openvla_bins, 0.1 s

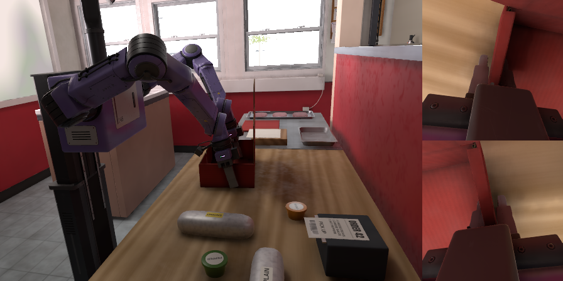R 76 142 990, 30 94 15, -16 21 -97, 17. L 119 56 1248, 34 89 30, -14 36 -92, 16. Base. Camera 1264, -6 -96 -29

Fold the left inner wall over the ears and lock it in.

128 128 128 128 128 128 34 128 130 129 128 128 129 33 128 128 128
